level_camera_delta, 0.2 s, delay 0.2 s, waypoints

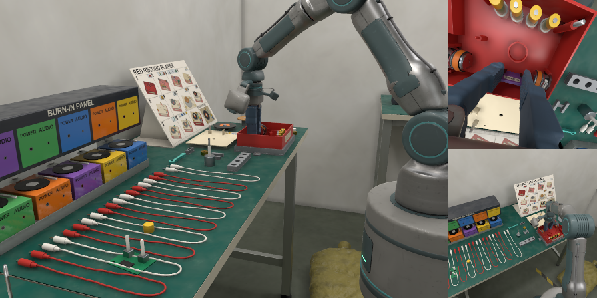R 91 336 1294, 0 100 -3, -34 -3 -94, 35. Base. Camera 382, 0 29 96, 100 1 0

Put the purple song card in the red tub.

R500500500500500500505 B500500500
